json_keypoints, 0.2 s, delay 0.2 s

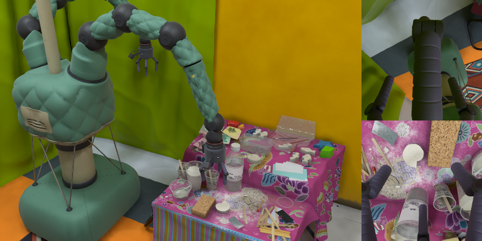R 51 -722 155, -3 -8 -100, -58 81 -5, 90. L 527 -90 361, 0 0 -100, 0 -100 0, 102. Camera -949 -1107 948, 79 43 -45, 47 -88 -1
{"right": {"points": [54.0, -712.3, 274.7, 82.7, -767.1, 158.1, 18.8, -677.8, 152.2]}, "left": {"points": [526.9, -90.0, 480.6, 526.7, -151.3, 360.8, 526.8, -29.3, 360.4]}}

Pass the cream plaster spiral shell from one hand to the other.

{"right": {"points": [57.1, -752.7, 171.4, 96.9, -804.2, 56.6, 13.1, -733.5, 48.5]}, "left": {"points": [527.0, -90.2, 480.5, 526.8, -151.4, 360.6, 526.9, -29.4, 360.5]}}
